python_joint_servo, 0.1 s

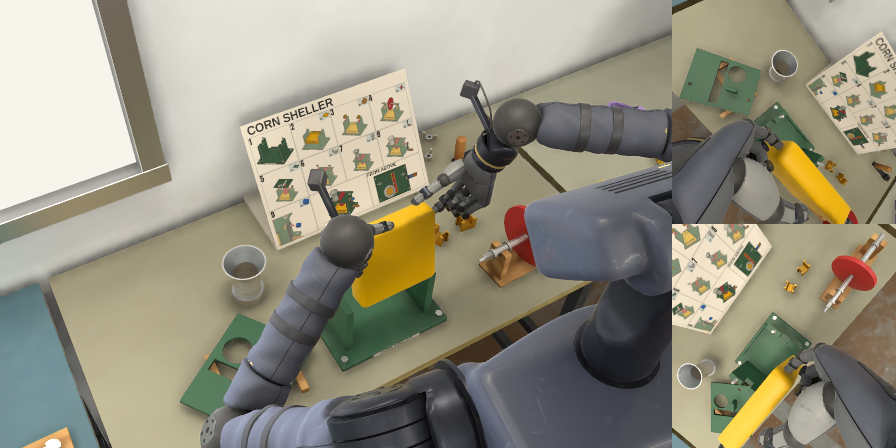R joints 84 40 -88 104 87 -67 141, 531 -46 1140, -2 83 -55, 27 -53 -80, 52, tips 15 1 125, 16 92 125, 6 43 74, -10 40 66, -21 39 60. L joints 32 27 -34 128 34 -101 148, 498 76 1137, 41 -77 -50, -28 -62 73, 51, tips 15 -2 125, 15 -93 125, 6 -44 74, -10 -40 66, -22 -39 60. Torso joints 860. Base. Camera -210 384 2071, 61 -22 -76, -33 -94 1
right.servo_j([1.471, 0.704, -1.540, 1.807, 1.513, -1.166, 2.464])
right.gripper.move(0.052)
right.move_thumb(0.015, 0.001, 0.125)
right.move_index(0.016, 0.092, 0.125)
right.move_middle(0.006, 0.043, 0.074)
right.move_ring(-0.010, 0.040, 0.066)
right.move_little(-0.021, 0.039, 0.060)
left.servo_j([0.552, 0.469, -0.591, 2.227, 0.590, -1.759, 2.580])
left.gripper.move(0.051)
left.move_thumb(0.015, -0.002, 0.125)
left.move_index(0.015, -0.093, 0.125)
left.move_middle(0.006, -0.044, 0.074)
left.move_ring(-0.010, -0.040, 0.066)
left.move_little(-0.022, -0.039, 0.060)
torso.move(0.860)
base.move(0.000, 0.000, 0.000)

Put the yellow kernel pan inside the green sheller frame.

right.servo_j([1.466, 0.686, -1.534, 1.782, 1.557, -1.180, 2.449])
right.gripper.move(0.037)
right.move_index(0.016, 0.080, 0.126)
right.move_ring(-0.010, 0.041, 0.066)
left.servo_j([0.539, 0.464, -0.596, 2.233, 0.589, -1.739, 2.579])
left.gripper.move(0.036)
left.move_index(0.016, -0.080, 0.126)
left.move_middle(0.006, -0.044, 0.075)
left.move_little(-0.021, -0.039, 0.060)
